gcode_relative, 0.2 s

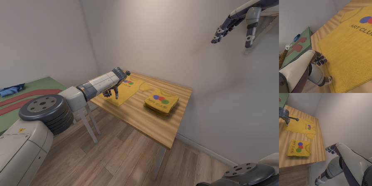R 386 -491 416, 0 0 -100, 100 0 0, 96, tips 15 -12 123, 21 106 124, 4 106 125, -13 107 122, -28 104 102. L 709 -42 48, 0 0 -100, -81 -58 0, 51, tips 15 -14 125, 21 -80 125, 4 -80 125, -12 -81 122, -27 -83 109. Base. Head -21 36. Camera 132 -31 463, 76 -29 -58, -35 -94 0

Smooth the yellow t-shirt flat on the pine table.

T2 G91 G1 X0.0 Y0.7 Z0.2 A0.0 B0.0 C0.0 S51.7
